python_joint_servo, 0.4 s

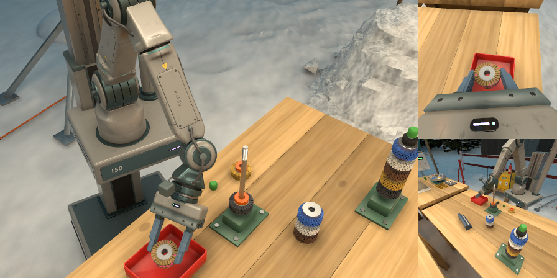R joints -1 24 6 121 -78 41 -53, 566 -85 73, 39 -57 -73, -83 -56 0, 57. Torso joints 418. Camera 1070 -262 869, -65 37 -67, 49 87 0
arm.servo_j([-0.010, 0.423, 0.106, 2.107, -1.357, 0.711, -0.931])
arm.gripper.move(0.057)
torso.move(0.418)

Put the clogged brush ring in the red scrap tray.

arm.servo_j([-0.037, 0.503, 0.080, 2.131, -1.477, 0.691, -0.772])
arm.gripper.move(0.052)
